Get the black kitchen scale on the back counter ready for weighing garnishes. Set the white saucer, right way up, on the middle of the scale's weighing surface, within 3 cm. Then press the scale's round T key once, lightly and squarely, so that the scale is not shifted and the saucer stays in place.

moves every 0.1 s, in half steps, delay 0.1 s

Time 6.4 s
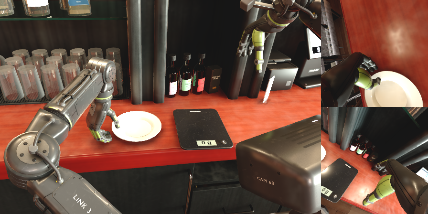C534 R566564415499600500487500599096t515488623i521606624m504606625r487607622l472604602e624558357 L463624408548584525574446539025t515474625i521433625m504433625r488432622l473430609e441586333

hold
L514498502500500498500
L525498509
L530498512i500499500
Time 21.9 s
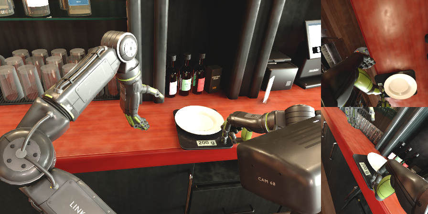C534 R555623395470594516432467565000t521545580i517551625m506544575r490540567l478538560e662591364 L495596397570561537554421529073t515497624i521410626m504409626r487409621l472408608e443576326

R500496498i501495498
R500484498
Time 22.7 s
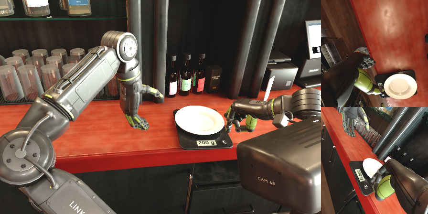C534 R556607393469594516432467565000t521545580i518547624m506544575r490540567l478538560e662586361 L495596397570561537554421529073t515497624i521410626m504409626r487409621l472408608e443576326

R516438484
R512454486
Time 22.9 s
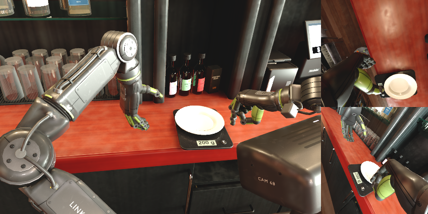C534 R558600392469594516432467565000t521545580i518548624m506544575r490540567l478538560e662583358 L495596397570561537554421529073t515497624i521410626m504409626r487409621l472408608e443576326

R509472491
R505486495
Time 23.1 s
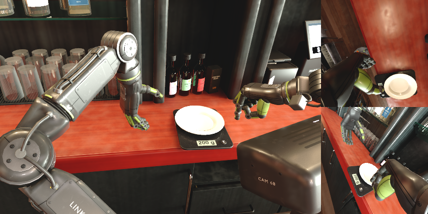C534 R559596390469594516432467565000t521545580i518548624m506544575r490540567l478538560e662583358 L495596397570561537554421529073t515497624i521410626m504409626r487409621l472408608e443576326

hold
hold
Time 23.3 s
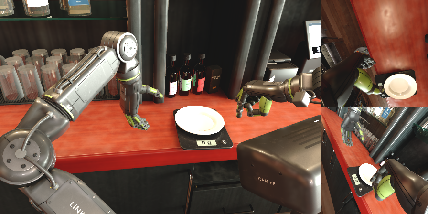C534 R559595390469594516432467565000t521545580i518548624m506544575r490540567l478538560e662583358 L495596397570561537554421529073t515497624i521410626m504409626r487409621l472408608e443576326

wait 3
R501496496
hold
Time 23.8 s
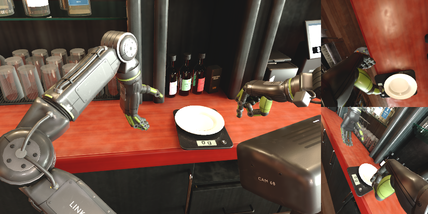C534 R559595390469594516432467565000t521545580i518548624m506544575r490540567l478538560e662583358 L495596397570561537554421529073t515497624i521410626m504409626r487409621l472408608e443576326

hold
hold
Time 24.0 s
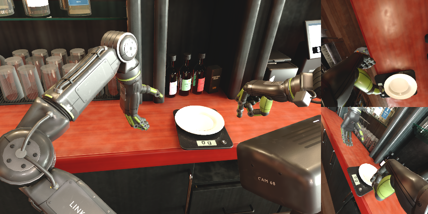C534 R559594390469594516432467565000t521545580i518548624m506544575r490540567l478538560e662583358 L495596397570561537554421529073t515497624i521410626m504409626r487409621l472408608e443576326

hold
hold
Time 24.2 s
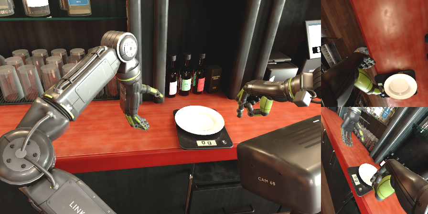C534 R559594390469594516432467565000t521545580i518548624m506544575r490540567l478538560e662583358 L495596397570561537554421529073t515497624i521410626m504409626r487409621l472408608e443576326

hold
hold
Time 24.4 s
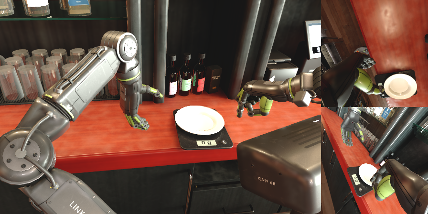C534 R559594390469594516432467565000t521545580i518548624m506544575r490540567l478538560e662583358 L495596397570561537554421529073t515497624i521410626m504409626r487409621l472408608e443576326

hold
hold
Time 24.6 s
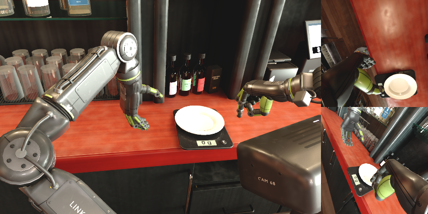C534 R559594390469594516432467565000t521545580i518548624m506544575r490540567l478538560e662583358 L495596397570561537554421529073t515497624i521410626m504409626r487409621l472408608e443576326

done
